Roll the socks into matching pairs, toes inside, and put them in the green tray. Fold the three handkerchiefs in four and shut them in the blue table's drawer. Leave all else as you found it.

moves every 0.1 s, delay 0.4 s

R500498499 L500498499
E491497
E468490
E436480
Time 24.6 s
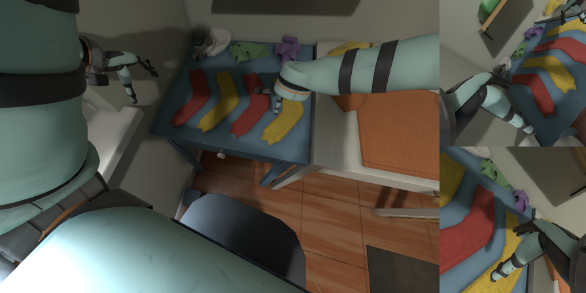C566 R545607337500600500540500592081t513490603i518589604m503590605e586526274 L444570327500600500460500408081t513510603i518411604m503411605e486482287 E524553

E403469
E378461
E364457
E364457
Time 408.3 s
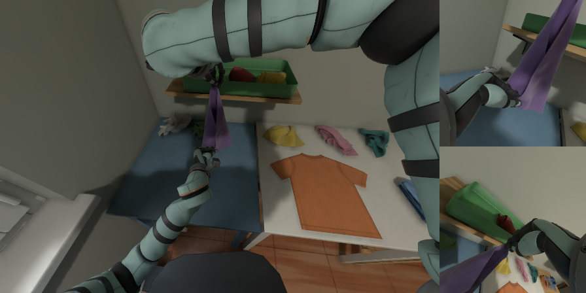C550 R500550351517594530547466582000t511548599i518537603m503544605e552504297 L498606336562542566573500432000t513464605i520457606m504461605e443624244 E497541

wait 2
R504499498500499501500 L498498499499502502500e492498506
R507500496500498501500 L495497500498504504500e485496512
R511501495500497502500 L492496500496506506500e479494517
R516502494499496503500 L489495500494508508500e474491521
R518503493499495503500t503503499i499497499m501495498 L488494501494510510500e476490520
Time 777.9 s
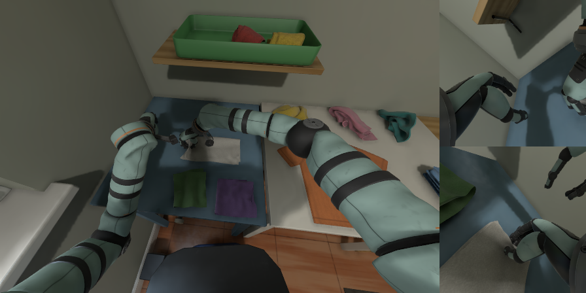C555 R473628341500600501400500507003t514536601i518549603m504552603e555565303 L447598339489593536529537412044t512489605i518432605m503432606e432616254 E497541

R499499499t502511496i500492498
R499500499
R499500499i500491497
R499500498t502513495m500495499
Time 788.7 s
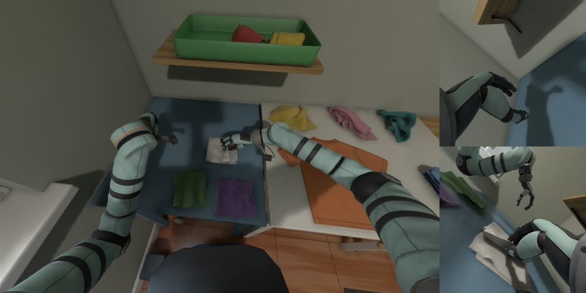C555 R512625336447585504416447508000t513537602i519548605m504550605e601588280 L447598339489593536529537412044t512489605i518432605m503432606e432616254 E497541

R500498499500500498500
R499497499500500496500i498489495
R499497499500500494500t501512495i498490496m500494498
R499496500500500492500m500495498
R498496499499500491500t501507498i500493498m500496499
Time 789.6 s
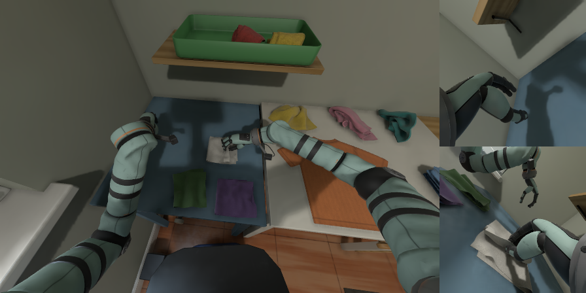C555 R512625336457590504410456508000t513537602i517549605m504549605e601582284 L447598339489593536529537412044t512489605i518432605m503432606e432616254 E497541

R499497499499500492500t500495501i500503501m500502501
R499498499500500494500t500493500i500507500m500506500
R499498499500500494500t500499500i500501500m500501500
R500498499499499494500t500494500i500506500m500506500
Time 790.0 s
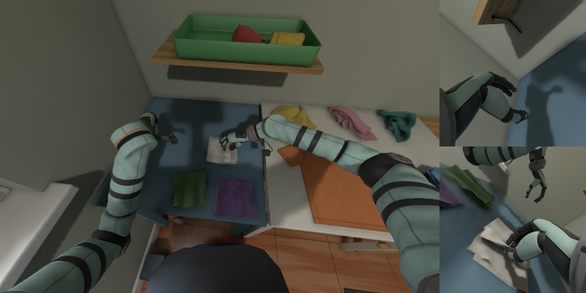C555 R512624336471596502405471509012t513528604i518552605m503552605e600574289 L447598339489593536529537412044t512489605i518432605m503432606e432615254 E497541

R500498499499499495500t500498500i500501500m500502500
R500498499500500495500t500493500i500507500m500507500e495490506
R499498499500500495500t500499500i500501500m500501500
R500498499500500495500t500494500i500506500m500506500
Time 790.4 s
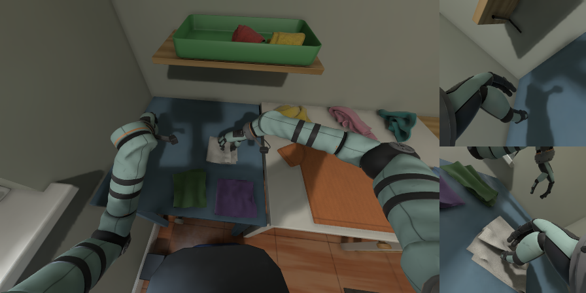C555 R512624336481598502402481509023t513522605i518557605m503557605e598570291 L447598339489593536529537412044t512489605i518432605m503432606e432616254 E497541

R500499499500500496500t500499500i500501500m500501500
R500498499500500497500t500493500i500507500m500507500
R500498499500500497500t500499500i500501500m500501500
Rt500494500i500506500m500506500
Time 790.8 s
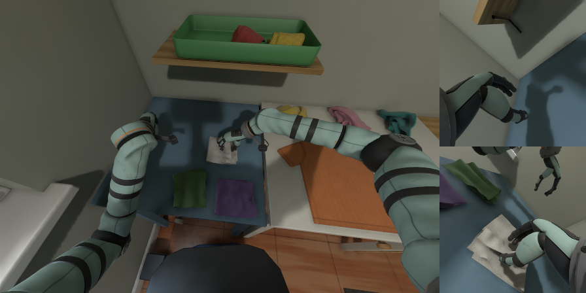C555 R512624336488599501401488508032t513517605i518561605m503561606e597566294 L447598339489593536529537412044t512489605i518432605m503432606e432616254 E497541

R500499499500500499500t500494500i500506500m500506500
hold
Ri500503500
hold
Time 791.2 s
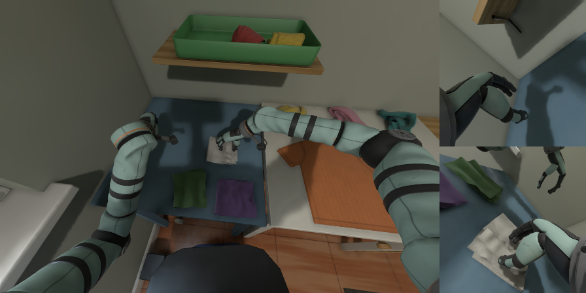C555 R513624336493600501401493508040t513513605i518566605m503566606e596564294 L447598339489593536529537412044t512489605i518432605m503432606e432616254 E497541

hold
R499498498499500494500
R499499498499500488500
R500499499499500489500
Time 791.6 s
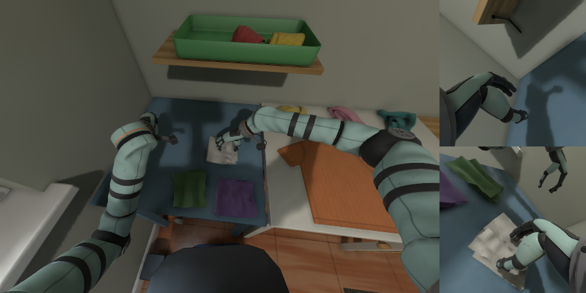C555 R513625336494600501401494508052t512508605i518572605m503572606e596564295 L447598339489593536529537412044t512489605i518432605m503432606e432616254 E497541

R502498499499500492500
R506498498500500495500
R509498498
R511498498500500499500
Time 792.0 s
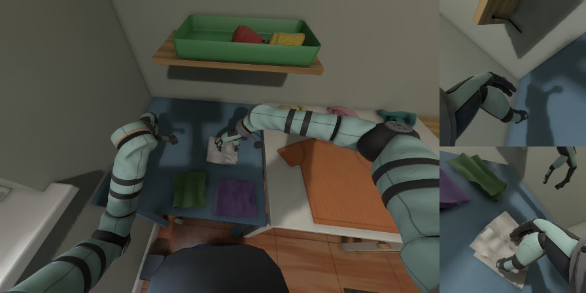C555 R513625336506600499401506508052t512507605i518572605m503572606e592560297 L447598339489593536529537412044t512489605i518432605m503432606e432616254 E497541

R512498498
R513498498500500499500
R512498498
R512498498500500498500
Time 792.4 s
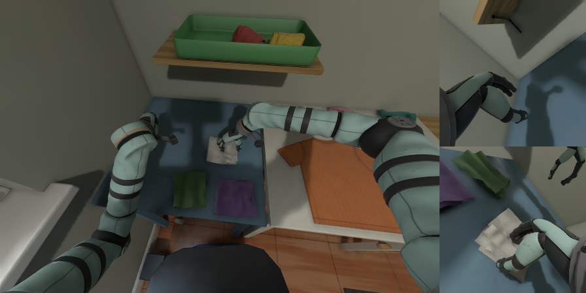C555 R517625336511599499401511508052t512507605i518572605m503572606e593559297 L447598339489593536529537412044t512489605i518432605m503432606e432616254 E497541

R512498498
R511498498500500498500
R511498498499500498500
R510497498
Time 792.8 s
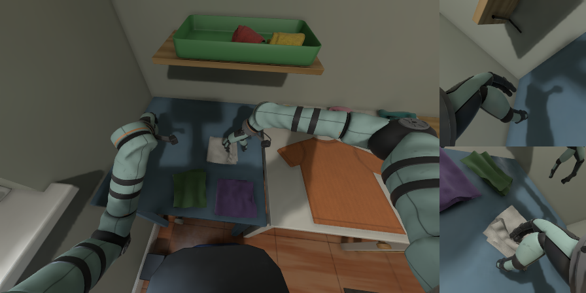C555 R522624335512599499401512509052t512507605i518572605m503572606e596558296 L447598339489593536529537412044t512489605i518432605m503432606e432616254 E497541

R509496498500500499500
R509490498
R509483498
R507480499
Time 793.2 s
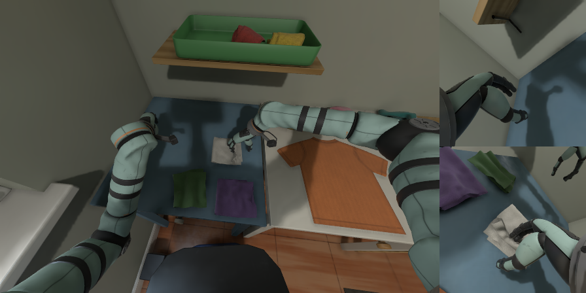C555 R527624335515599498401515508052t512507605i518572605m503572606e600557294 L447598339489593536529537412044t512489605i518432605m503432606e432616254 E497541

R504482499
R502488499
hold
hold
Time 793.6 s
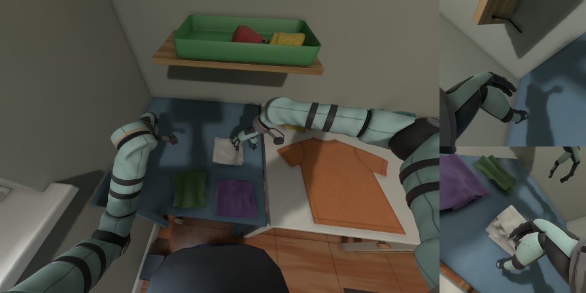C555 R531619335515599499402515509052t512507605i518572605m503572606e603554293 L447598339489593536529537412044t512489605i518432605m503432606e432616254 E497541

R500499499
hold
hold
hold
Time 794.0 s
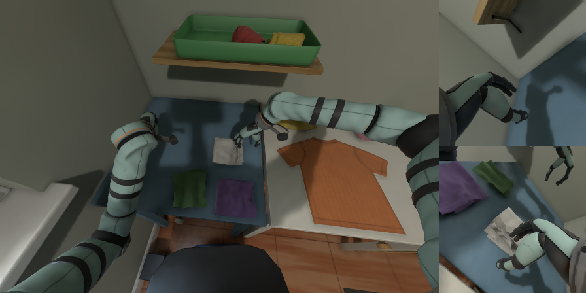C555 R532616335515599498402515508052t512507605i518572605m503572606e604552292 L447598339489593536529537412044t512489605i518432605m503432606e432616254 E497541

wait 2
E494501
E477504
E450508
E419513
E390518
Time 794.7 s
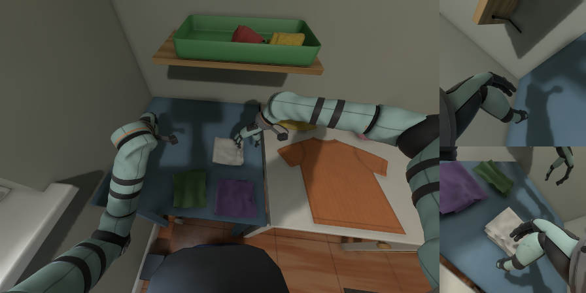C555 R532616335515599498402515508052t512507605i518572605m503572606e604552292 L447598339489593536529537412044t512489605i518432605m503432606e432616254 E497541

E366521
E351524
E345524
E349524
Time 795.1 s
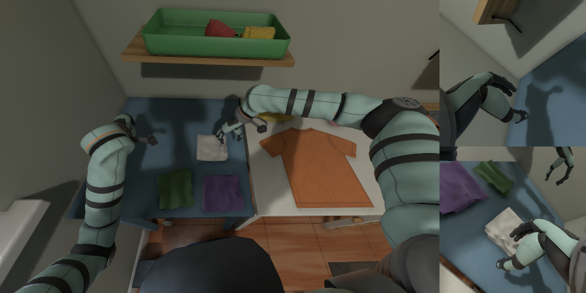C556 R507615339515599502402515486052t512507605i518572605m503572606e587551314 L423597324481593532548537421044t512489605i518432605m503432606e428615238 E484543

E361522
E382519
E410514
E443509
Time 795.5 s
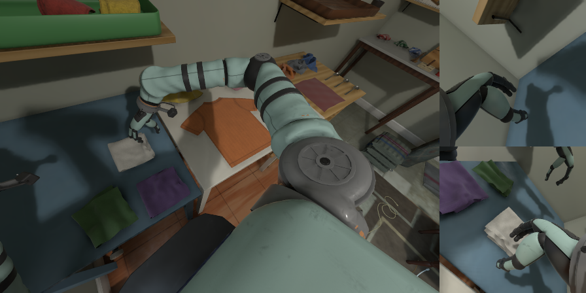C556 R440615321511599511430515430052t512507605i518572605m503572606e519551349 L383597259466593514586537465044t512489605i518432605m503432606e437614193 E446549

hold
hold
hold
hold
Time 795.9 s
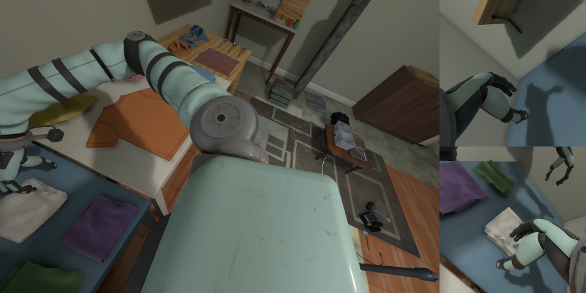C553 R404615280504599515473515405052t512507605i518572605m503572606e459551343 L384597198463593496592537512044t512489605i518432605m503432606e464615167 E418554

hold
hold
hold
E500511
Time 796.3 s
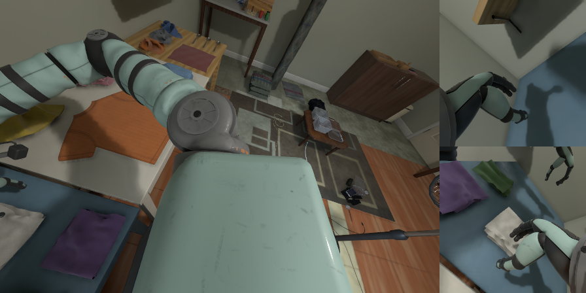C553 R401615274503599515480515403052t512507605i518572605m503572606e452551340 L387598190463593493591537518044t512489605i518432605m503432606e469615165 E414554

E500532
E500552
E500557
E500541
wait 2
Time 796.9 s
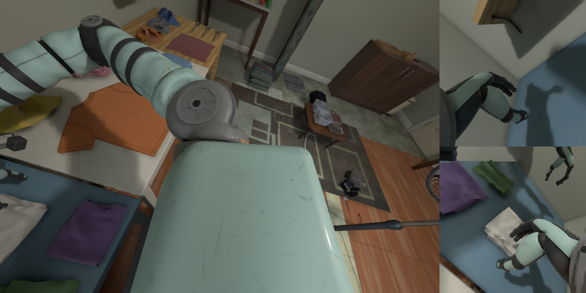C559 R401614275503599515480515403052t512507605i518572605m503572606e452549342 L386596192463593493591537518044t512489605i518432605m503432606e468613166 E414561

hold
hold
hold
hold
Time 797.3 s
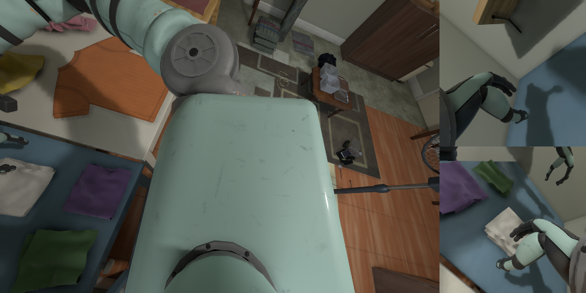C565 R400612278504599515480515403052t512507605i518572605m503572606e451548345 L386594195463593493591537518044t512489605i518432605m503432606e468611169 E414569

E502499
E514496
E536489
E565481
E595472
E621465
E642459
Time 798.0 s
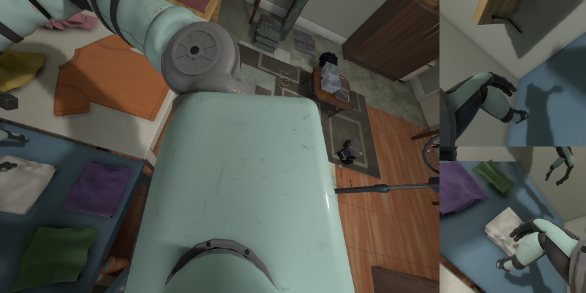C565 R402612281504599515476515404052t512507605i518572605m503572606e455548346 L385594198463593494592537515044t512489605i518432605m503432606e466611170 E416568

E655455
E661453
E659454
E649457
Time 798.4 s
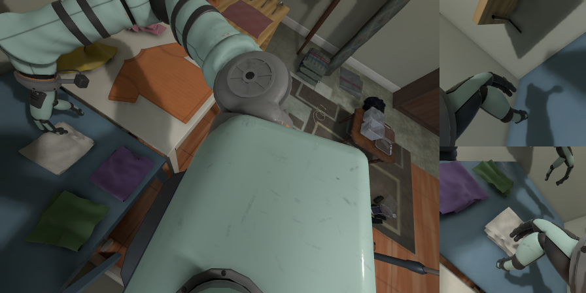C565 R430612317510599512439515423052t512507605i518572605m503572606e505548354 L380594249464593510589537475044t512489605i518432605m503432606e441612189 E440561

E631462
E606469
E577478
E545487
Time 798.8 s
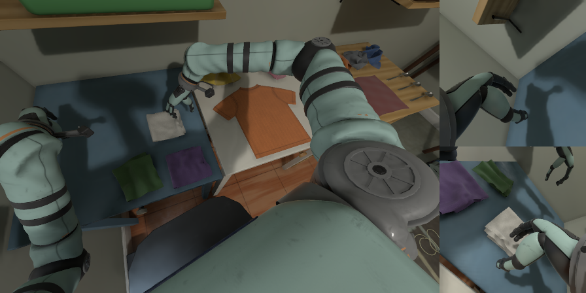C562 R500613341515599503403515480052t512507605i518572605m503572606e581549321 L418596321479593531553537424044t512489605i518432605m503432606e427613235 E480550

hold
hold
hold
hold
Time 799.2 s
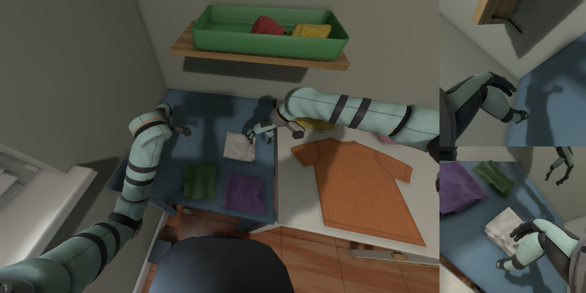C555 R547616329515599496404515523052t512507605i518572605m503572606e612552276 L464598346494593537515537408044t512489605i518432605m503432606e436615265 E506542

hold
hold
R494499501
R486499503500500501500
R477500506501500502500t500504500i500497500m500498500e486503513
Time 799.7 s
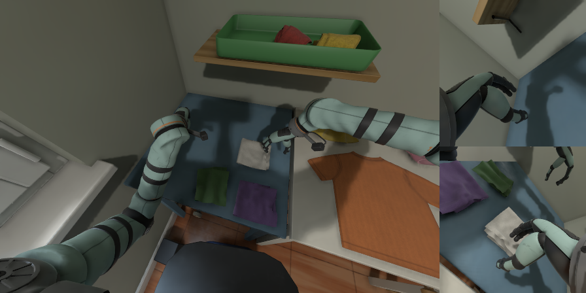C555 R552616327515599495405515527052t512507605i518572605m503572606e614552271 L469598347496593537511537408044t512489605i518432605m503432606e438616268 E509541

R470501509501500503500t500501500i500498500e481504516
R466502510501500503500t500504500i500498500
R464502510502500504500t501510499i500493499m500496499
R466503509502499504500t500501500i500499500m500499500
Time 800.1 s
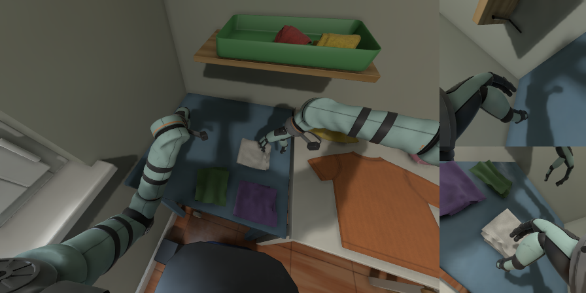C555 R548616328514599495405514527052t512507605i518572605m503572606e612552273 L469598348496593537511537408044t512489605i518432605m503432606e438616268 E509541

R470503508502499503500t500498500m500499500
R479504505501500503500
R488505502
R494508501502500502500
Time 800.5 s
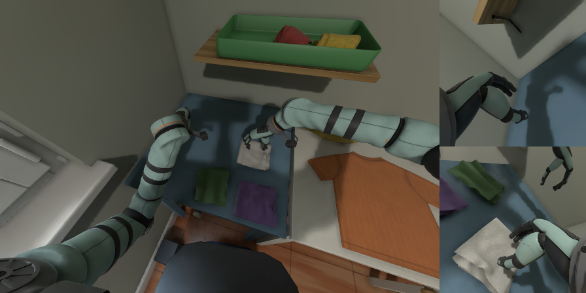C555 R531618334508600497404509527040t513515605i518566605m503568605e601556281 L469598347496593537511537408044t512489605i518432605m503432606e438616268 E509541

R497511500
R499513499502500501500
R499513499
R498510499
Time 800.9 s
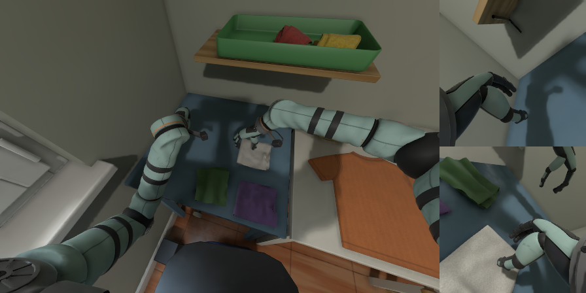C555 R524621336505600498404505527046t513510605i518568605m503569605e597560283 L469598347496593537511537408044t512489605i518432605m503432606e438616268 E509541

R499506499501500501500
R500503499
hold
Ri500501500
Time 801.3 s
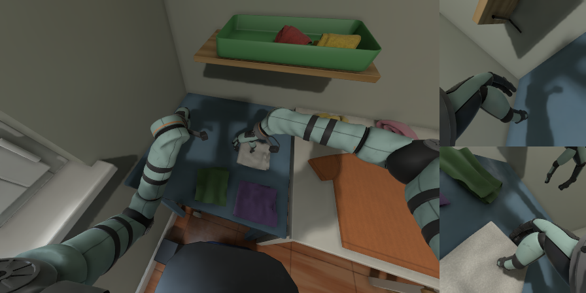C555 R523627336504600500404504526046t513510605i518568605m503569605e595564283 L469598347496593537511537408044t512489605i518432605m503432606e438616268 E509541

hold
Rt500501500
R500501499500500499500
Rt500502500i500499500m500499500
Rt500505500i500497500
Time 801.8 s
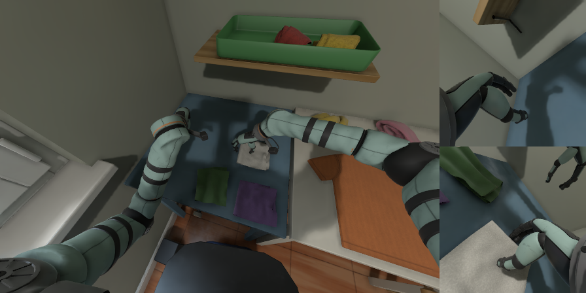C554 R523628336502600501404502527047t512509605i518568605m503568605e596565283 L469598348496593537511537408044t512489605i518432605m503432606e438616268 E509541

R500501499t501510499i500494500m500497500
R499501499t501516498i500490499m500495499
R499501499t501515498i500489499m500494499
R499501499t501516497i500487498m500492499
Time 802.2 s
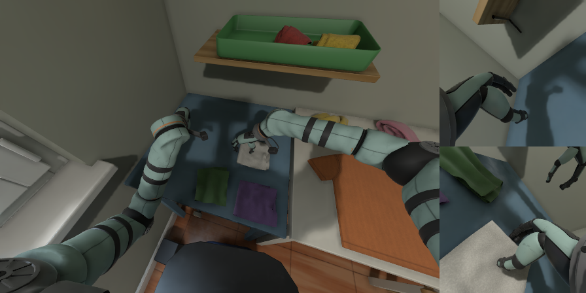C554 R523628336503600501404503527046t512510605i518568605m503568605e596565283 L469598348496593537511537408044t512489605i518432605m503432606e438616268 E509541

R499501499500500499500t501509498
R499501499t500503500i500495500m500495500
R498500500i500499500
R498500500t499496502i500501501m500499501
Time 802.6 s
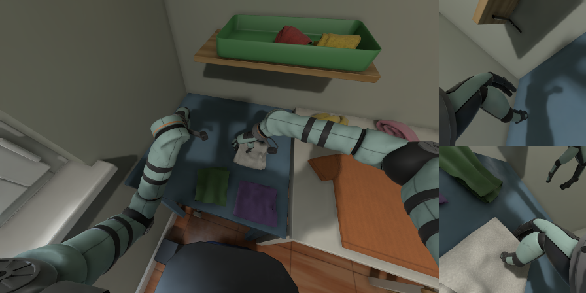C555 R523628336503600501404503527022t513525603i518558604m503562604e595565283 L469598348496593537511537408044t512489605i518432605m503432606e438616268 E509541

R498500499t499494501i500504501m500501501
R498500499t499493502i500505502m500502501
R498501500500500499500i500503501m500500501
Rt499495501i500503501
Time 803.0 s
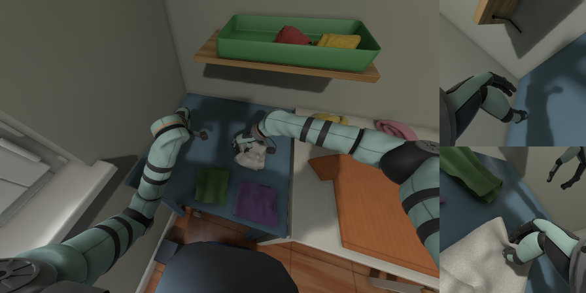C554 R522628337504600501404503527015t514528603i518553604m503557604e594565284 L469598348496593537511537408044t512489605i518432605m503432606e438616268 E509541

R499501499t499498501i500502501m500498501
R499501499t500504500i500499500m500499500
R499501499t500510498i500495499m500498499
R499502500t501517495i500491497m500496498
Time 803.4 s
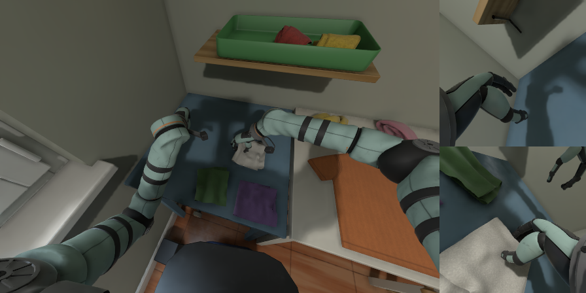C554 R521628337504600501404504527020t513523604i518555605m503557605e593564284 L469598348496593537511537408044t512489605i518432605m503432606e438616268 E509541

R498502500t502519494i499489497m500494498
R498501499
R498500499i499494498
Rt501509497i500493498m500497499
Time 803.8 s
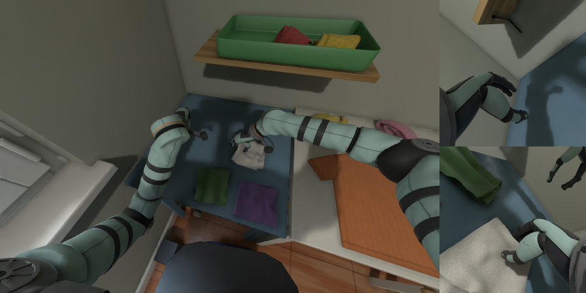C554 R520628337505600501404504527011t513529603i518551604m503554604e592564285 L469598348496593537511537408044t512489605i518432605m503432606e438616268 E509541

R499500499m500497499
R498500500t501510496m500497499
Ri500492497m500496499
R498500499
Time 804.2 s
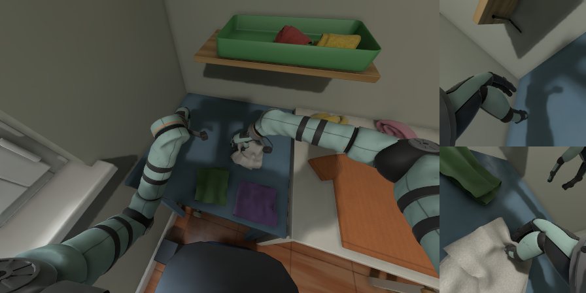C555 R520628337505600501404504527001t513536602i517548603m503551604e592565285 L469598348496593537511537408044t512489605i518432605m503432606e438616268 E509541

hold
R499500499t501511495i499492497
hold
hold
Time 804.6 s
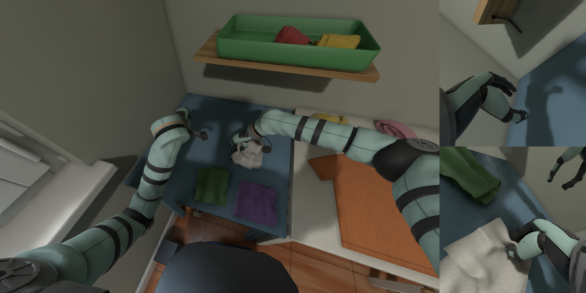C555 R519628337505600501404504527000t513536602i518547604m503549603e591565285 L469598348496593537511537408044t512489605i518432605m503432606e438616268 E509541

hold
Rt502511496i500491497
hold
hold
R500501499t501512495m500497499
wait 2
R501495499499500500500
R502489499499500501500
R503483498499500502500t502512495m501497499
R504479497499500502500e507489500
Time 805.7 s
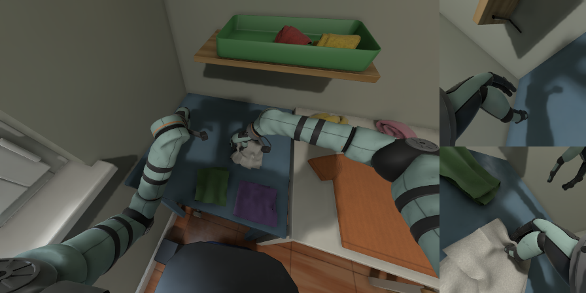C554 R518628338505600501404504527000t513536602i518547604m503548603e591565285 L469598348496593537511537408044t512489605i518432605m503432606e438616268 E509541

R505479497i499491496
R505481498500500501500
R505482498
R506482497500500501500
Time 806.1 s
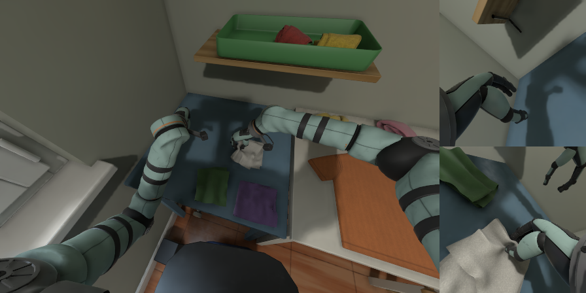C555 R519623337503600499404503527000t512537602i518547604m503548603e594561285 L469598347496593537511537408044t512489605i518432605m503432606e438616267 E509541

R507483497
R506483497
R506482498500500501500
R506482498
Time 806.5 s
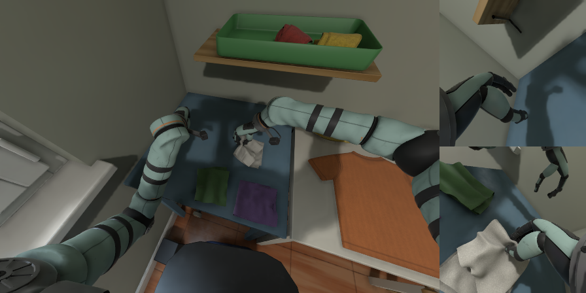C555 R522615336501600499404501527000t512537602i518547604m504548604e597557283 L469598347496593537511537408044t512489605i518432605m503432606e438616267 E509541

R506480497501500502500
R506478497
R506478497500500502500
R505480497500500503500
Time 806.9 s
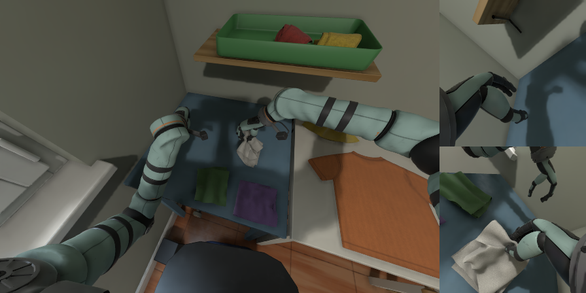C555 R525608336500600500404500527000t512537602i518547604m504548603e601553282 L469598347496593537511537408044t512489605i518432605m503432606e438616268 E509541

R504485498
R503489499500500501500
R501493499
hold
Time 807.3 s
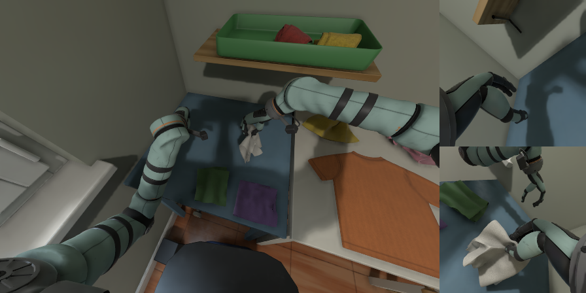C555 R527599335497600501404497527000t512537602i518547604m504548603e604549280 L469598347496593537511537408044t512489605i518432605m503432606e438616268 E509541

hold
hold
hold
hold
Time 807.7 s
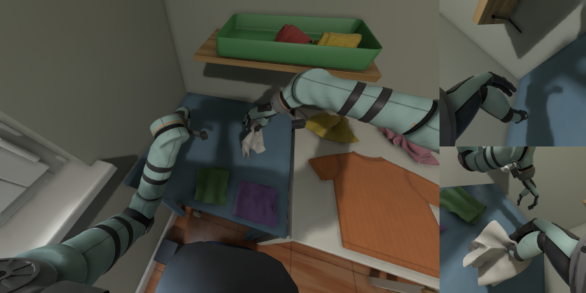C555 R528595335495600501404495527000t512537602i518547604m504548603e605548279 L469598347496593537511537408044t512489605i518432605m503432606e438616268 E509541

hold
hold
hold
R502494498
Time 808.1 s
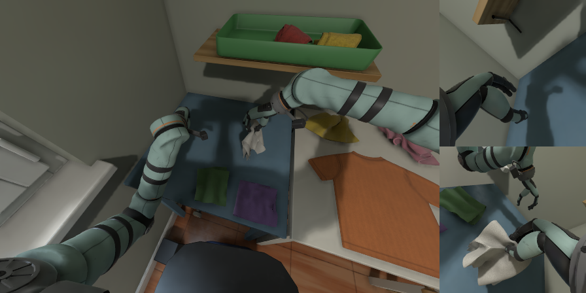C555 R528595335495600501404495527000t512537602i518547604m504548603e605548279 L469598347496593537511537408044t512489605i518432605m503432606e438616268 E509541

R505488497501500501500
R508482497e505491496
R509479496500500501500e506488495
R508481496
R506486497
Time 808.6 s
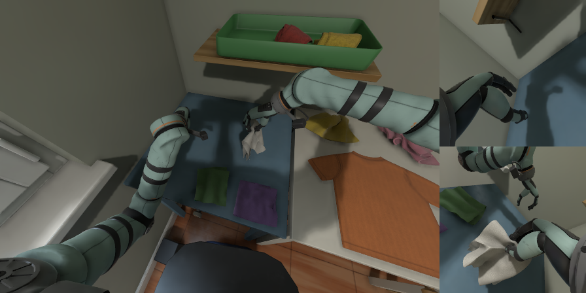C555 R528595334495600501404495527000t512537602i518547604m504548603e606548279 L469598347496593537511537408044t512489605i518432605m503432606e438616267 E509541

R503492499
hold
hold
hold
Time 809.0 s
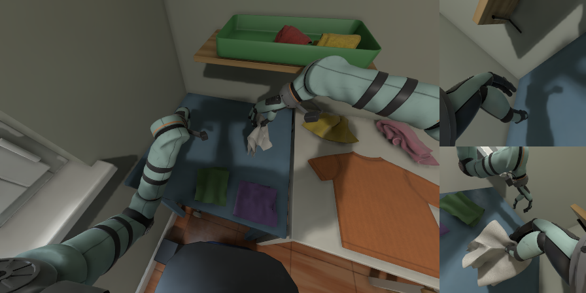C555 R532587333494600502404494527000t512537602i518547604m504548603e609543277 L469598347496593537511537408044t512489605i518432605m503432606e438616268 E509541

B497500501
B488499505
B474498511
R499495494 B461498516
